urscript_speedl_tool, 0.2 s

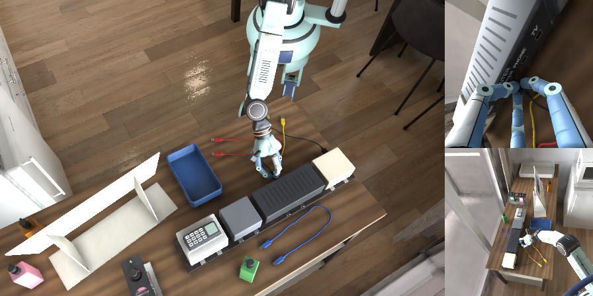R 182 1137 570, 30 75 -59, -36 66 66, 7, tips 0 -8 143, 13 4 145, -13 4 145. Base. Camera 1190, 0 86 51, 100 0 0

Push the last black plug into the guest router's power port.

speedl(in_tool([0.003, -0.011, 0.007, 0.00, 0.00, 0.00]), a=5)
rq_move(255)
set_thumb([0.000, 0.000, 0.000])
set_index([-0.005, 0.002, -0.002])
set_middle([0.000, 0.000, 0.000])
set_base([0.000, 0.000, 0.00])
